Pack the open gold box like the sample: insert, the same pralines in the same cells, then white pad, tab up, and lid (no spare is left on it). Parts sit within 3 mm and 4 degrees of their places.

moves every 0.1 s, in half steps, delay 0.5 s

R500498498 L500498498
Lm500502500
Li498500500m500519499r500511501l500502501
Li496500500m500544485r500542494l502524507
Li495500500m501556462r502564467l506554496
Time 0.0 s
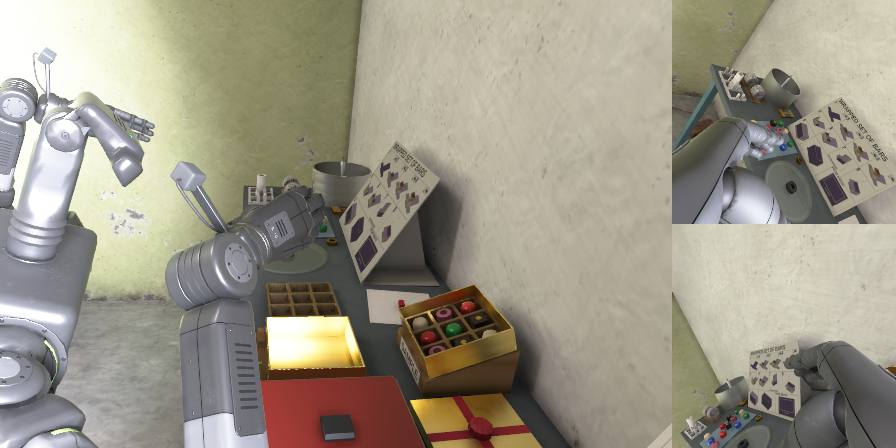C521 R477561425474529592585463536096t515488623i521606624m504606625r487607622l472604602e482614319 L391556526594528482485488402096t515512623i521394624m504394625r487393622l472396602e312613514

Lm502543456r503553448l507562468
Li498500500m502519467r502525453l504539454
Lm501504486r501504475l502513462
Lm501501494l500499484
Lm500500496r500499497l501500495
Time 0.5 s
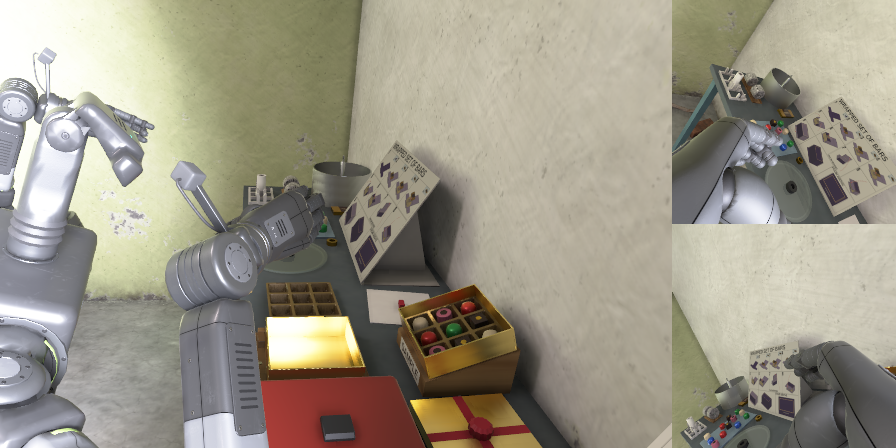C521 R477561425474529592585463536096t515488623i521606624m504606625r487607622l472604602e482614319 L391556526594528482485488402081t515512623i518394624m504437611r488435615l474421609e312613514

Rm500498500 Lr500500498
Ri498500500m500481499r500489501l500498501 Lm500500498l500500498
Ri496500500m500456485r500458494l502476507
Ri495500500m502444462r502436467l506446496 Ll500500499
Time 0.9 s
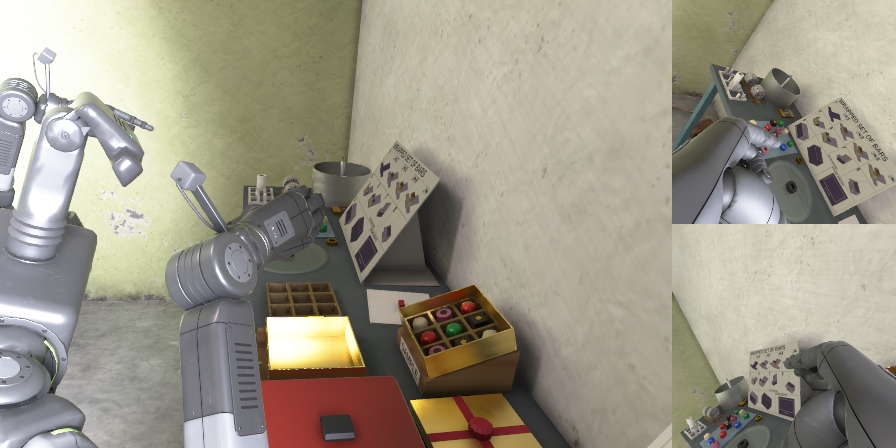C521 R477561425474529592585463536096t515488623i521606624m504606625r487607622l472604602e482614319 L391556526594528482485488402072t515512623i516395624m506456578r490460568l478461562e312613514

Rm502457456r503448447l507438468
Ri498500500m502481467r502476454l504461454
Rr501496475l502487462
Rm500499493r500500493l500501483
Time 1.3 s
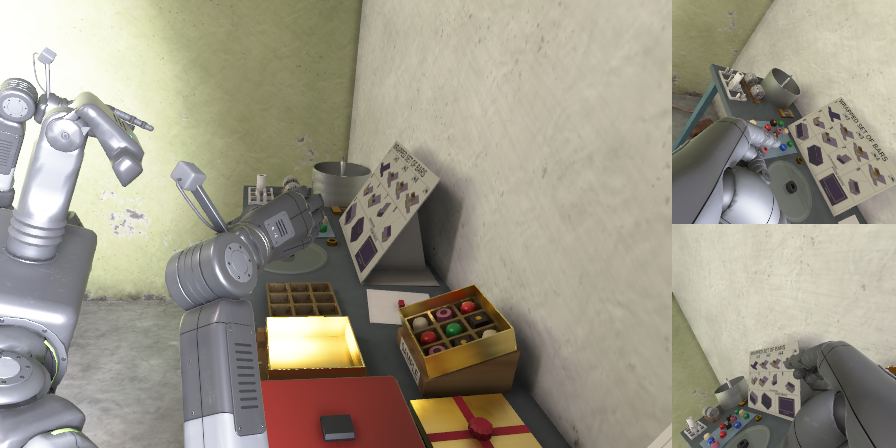C521 R477561425474529592585463536093t515488623i519606624m504586623r487592623l472599605e482614319 L391556526594528482485488402072t515512623i516395624m506456575r490460566l478461560e312613514

Rm500500496
Rr500500498
R496500499500498500500l501500499
R492500502500494502500
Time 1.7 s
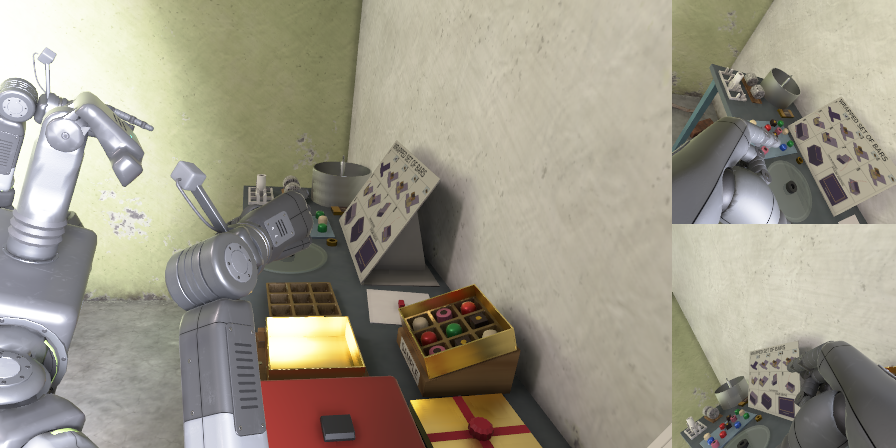C521 R477561425474529592585463536072t515488623i516605624m506544579r490540570l478539566e482614319 L391556526594528482485488402072t515512623i516395624m506456575r490460566l478461560e312613514

R486498503501490504500e500498498
R480498502501486504500e499496496
R474496501501484506500e499494494
R468496502502480508500e500496498
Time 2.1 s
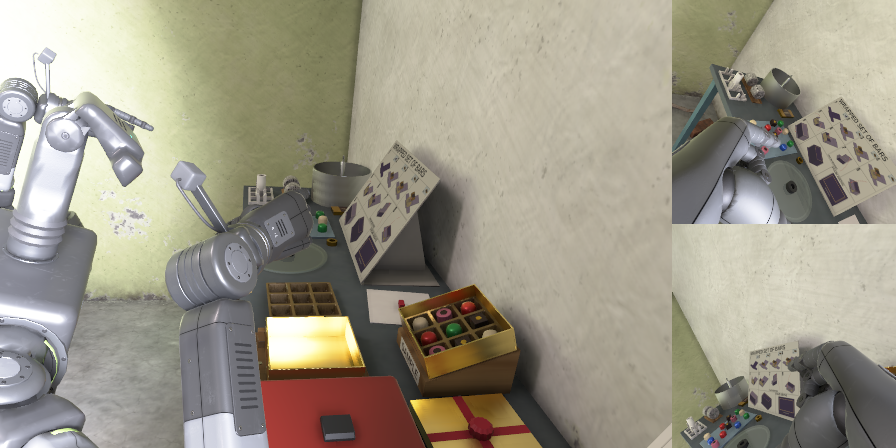C521 R476561425473529592585463537072t515488623i516605624m506544575r490540567l478539561e482614319 L391556526594528482485488402072t515512623i516395624m506456575r490460566l478461560e312613514

R464490503504476509500e497494496
R461488499506472511500e497496496
R460484495507470515500e497496494
R460480493509470517500e499496494
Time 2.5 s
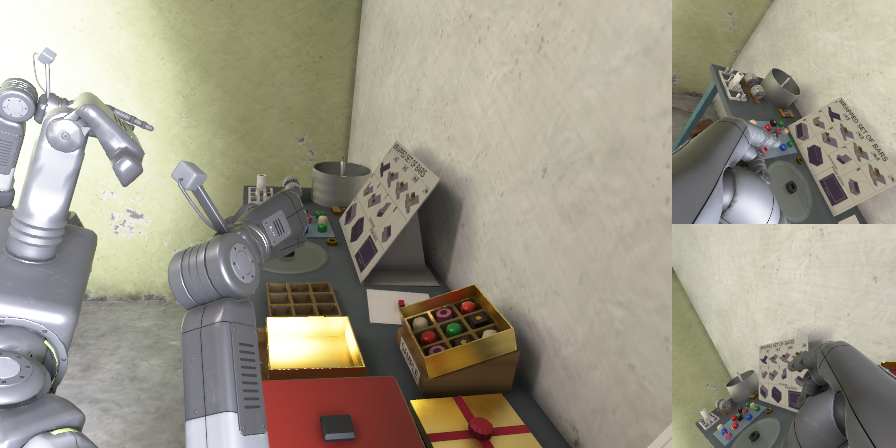C521 R472561426465528589583465544072t515488623i516605624m506544575r490540566l479539560e482613319 L391556526594528482485488402072t515512623i516395624m506456575r490460566l478461560e312613514

R459470490512470518500e497492494
R461464487514468522500e497492494
R466454482517468527500e497492494
R471446477521470535500e499494494
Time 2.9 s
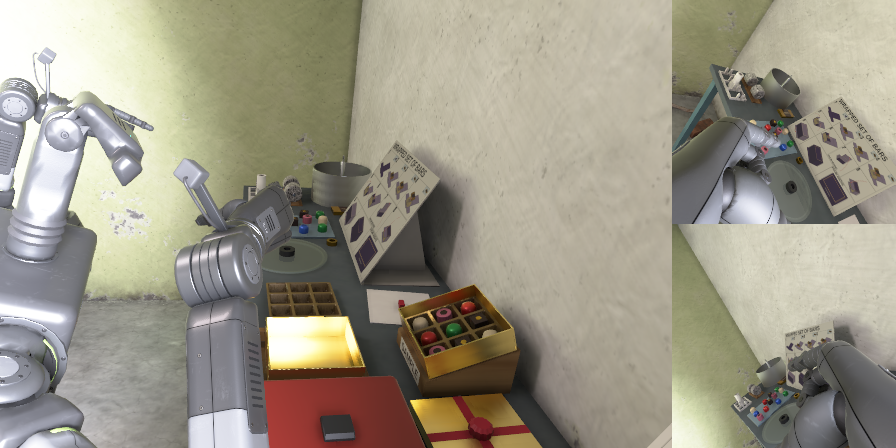C521 R464559426447522582576470557072t515488623i516605624m506544575r490540566l479539560e482612318 L391557526594528482485488402072t515512623i516395624m506456575r490460566l478461560e312613514

R476434472524470542500e499492494
R486424468526470550500e499492494
R497414464528472560500e497490496
R513412461528472572500e497492496
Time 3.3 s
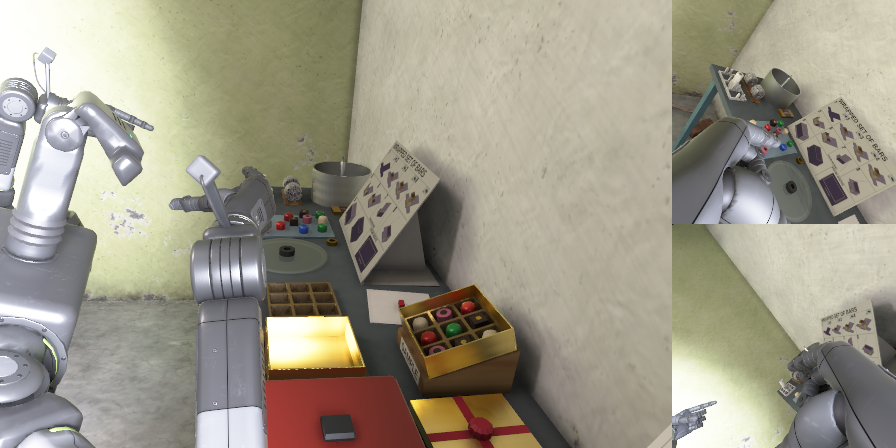C521 R456551423429505570567474570072t515488623i516605624m506544575r490540566l479539560e481610317 L391556526594528482485488402072t515512623i516395624m506456575r490460566l478461560e312613514

R529416462526472581500e499490496
R550428466523474585500
R570440470519478588500
R583458478516482591500e497488496
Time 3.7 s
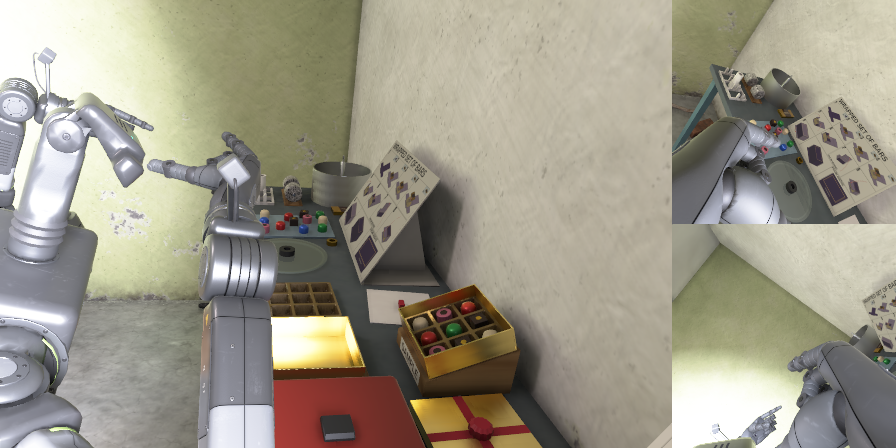C521 R452535417421468552559482579072t515488623i516605624m506544575r490540566l479539560e481609315 L391556526594528482485488402072t515512623i516395624m506456575r490460566l478461560e312613514

R597480487510484596500e500492498
R603508496506488595500e500494498
R606530502502492595500e497488494
R609550503499496600500e497484493
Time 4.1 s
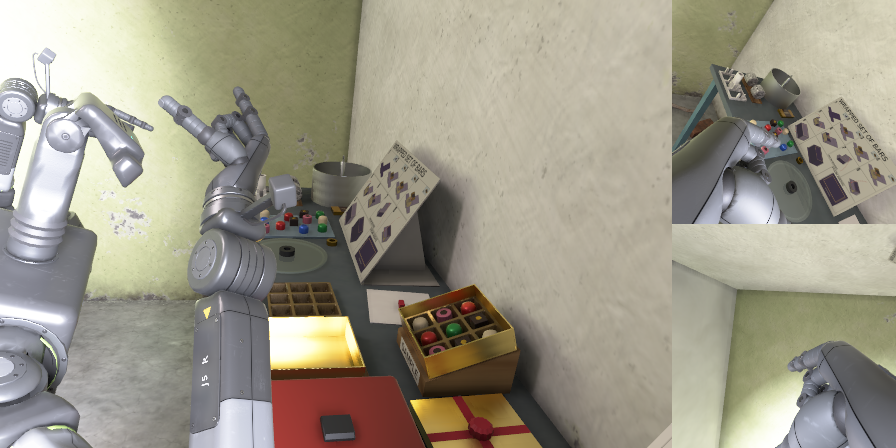C521 R462518409446422531549500587072t515488623i516605624m506544575r490540566l479539560e480606314 L391556526594528482485488402072t515512623i516395624m506456575r490460566l478461560e312613514

R608568499497496602500e494484491
R606584488500498606500
R603592472508502613500
R591596454519506617500
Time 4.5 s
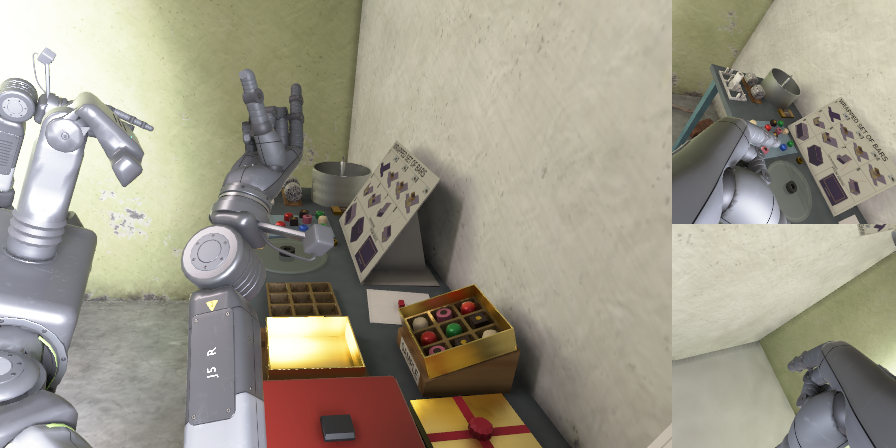C521 R485518408503403523534523591072t515488623i516605624m506544575r490540566l479539560e480604314 L391556526594528482485488402072t515512623i516395624m506456575r490460566l478461560e312613514

R573598443527512617500e484480479
R553600435530516614500
R528592433529520606500
R508586437527522599500
